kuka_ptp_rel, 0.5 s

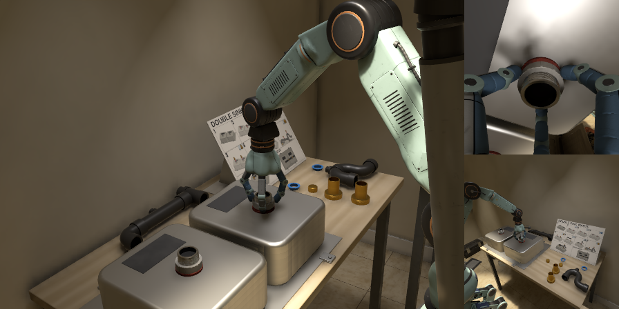R joints 7 21 102 2 46 166, 463 -61 149, 0 0 -100, -100 -9 0, 55, tips 0 -37 146, 31 17 146, -30 17 146. Torso joints 170. Base. Camera -203 742 725, 64 -66 -39, -73 -68 -5

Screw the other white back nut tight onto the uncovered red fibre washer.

PTP_REL {A1 0.03, A2 -0.19, A3 0.12, A4 -0.17, A5 0.14, A6 -40.45}
GRIP(68.1)
SET_thumb({thumb_x 0.0, thumb_y -5.1, thumb_z 1.2})
SET_index({index_x 4.9, index_y 3.1, index_z 1.2})
SET_middle({middle_x -6.4, middle_y 3.8, middle_z 1.1})
